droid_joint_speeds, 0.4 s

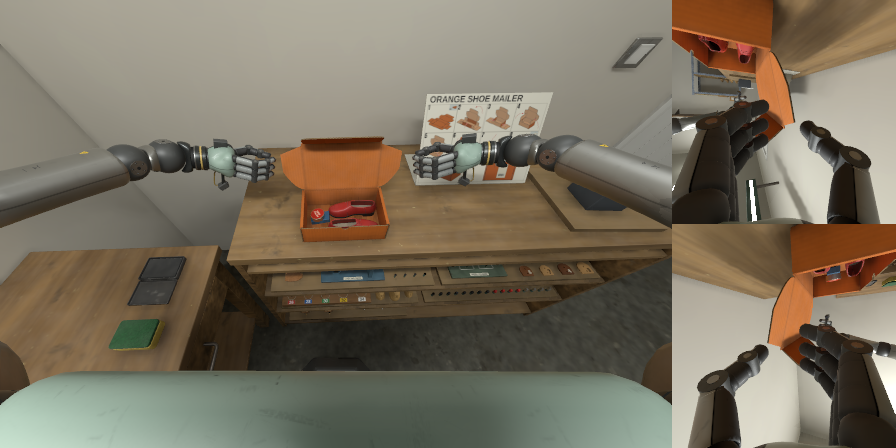R joints 87 62 -101 80 -15 50 -22, 667 -242 194, 29 90 -32, -95 31 0, 35, tips 0 -28 145, 23 26 147, 0 25 146, -23 26 147. L joints 92 62 -111 89 -4 40 -14, 659 198 191, 34 -89 -32, 93 36 0, 36, tips 0 28 145, 23 -26 147, 0 -26 147, -23 -26 147. Torso joints 735. Base. Head 0 53. Camera 130 0 594, 60 0 -80, 0 -100 0

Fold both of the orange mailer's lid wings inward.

[-0.04, -0.21, 0.02, -0.20, 0.02, 0.04, 0.00, 0.72, 0.000, 0.000, 0.000, 0.000, 0.000, 0.000, 0.000, 0.000, 0.000, 0.000, 0.000, 0.000, -0.11, -0.16, 0.06, -0.05, 0.07, -0.18, 0.05, 0.71, 0.000, 0.000, 0.000, 0.000, 0.000, 0.000, 0.000, 0.000, 0.000, 0.000, 0.000, 0.000, 0.000, 0.000, 0.000, 0.000, 0.00, 0.00]
